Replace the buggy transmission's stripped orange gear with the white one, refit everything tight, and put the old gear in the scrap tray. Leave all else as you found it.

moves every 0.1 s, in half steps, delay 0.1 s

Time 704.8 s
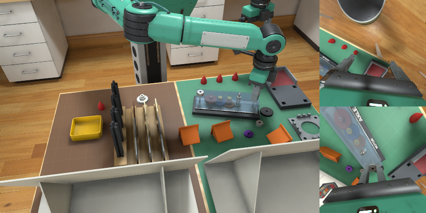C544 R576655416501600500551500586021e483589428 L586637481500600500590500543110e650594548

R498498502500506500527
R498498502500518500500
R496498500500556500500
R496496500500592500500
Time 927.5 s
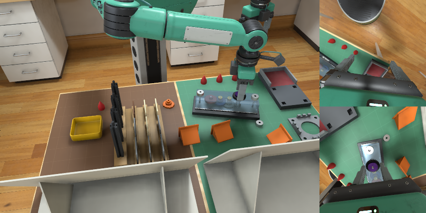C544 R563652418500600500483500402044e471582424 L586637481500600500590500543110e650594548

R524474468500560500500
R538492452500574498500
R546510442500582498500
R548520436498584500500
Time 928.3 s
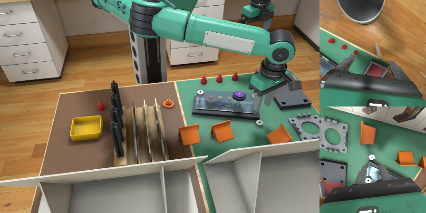C544 R577653401500600500410500457038e489587431 L587637481500600500590500543110e650594548

R498548498
R496544502500500498500
R498536502
R498526502
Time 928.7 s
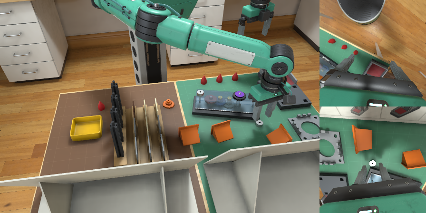C544 R578663399500600500406500467038e492593432 L586637481500600500590500543110e650594548

R498514502
R496506502
hold
hold
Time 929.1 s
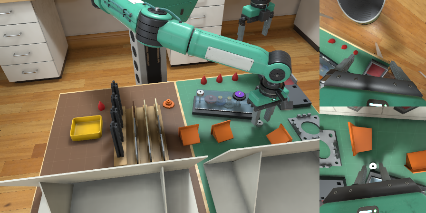C544 R578667399500600500406500467038e492595432 L586637481500600500590500543110e650594548

hold
hold
hold
R498496502
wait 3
R496506502
R498514502
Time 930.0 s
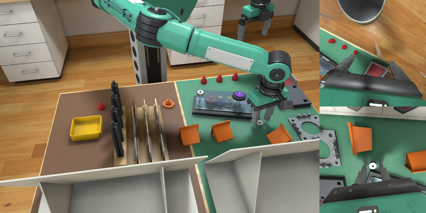C544 R578667399500600500406500466038e492595432 L586637481500600500590500543110e650594548

R498516502
R498512500
R496506500
R496502502498500500462
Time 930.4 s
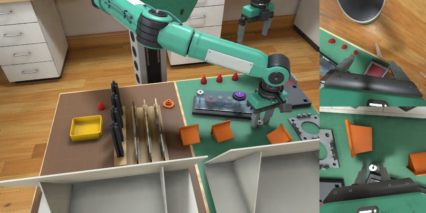C544 R578670399500600500406500466038e492597433 L586637481500600500590500543110e650594548

hold
R498498502
hold
R498496502
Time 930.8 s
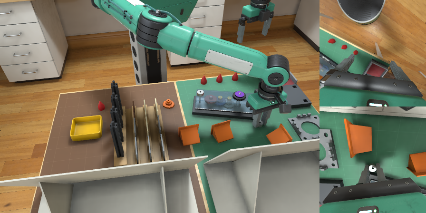C544 R578670399500600499406500466021e492597433 L586637481500600500590500543110e650594548

R498488502
R498476502
R496462500
R496452500
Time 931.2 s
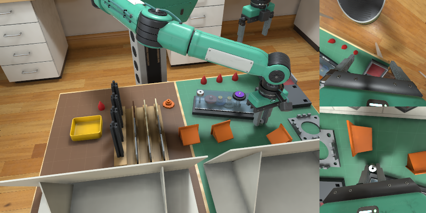C544 R578668399500600499406500466021e492596433 L586637481500600500590500543110e650594548

R496448502
R498452502502494500500
R496460502502468500500
R492472506500438500500
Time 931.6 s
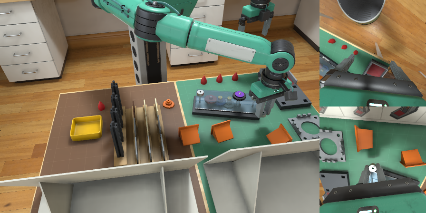C544 R578658399500600500407500463021e491591432 L586637481500600500590500543110e650594548

R488474512500412500500
R484472516500396500500
R482474522500390500500e480484490
R480476524500390500500
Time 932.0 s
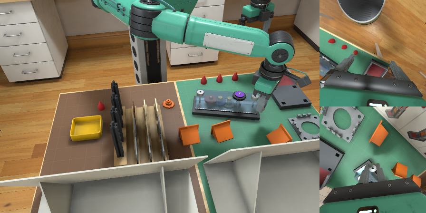C544 R576652402500600499449500414021e488588431 L586637481500600500590500543110e650594548

R480478524502388500500
R478480524502388500500
R478480526500388500500
R478480524500390500500
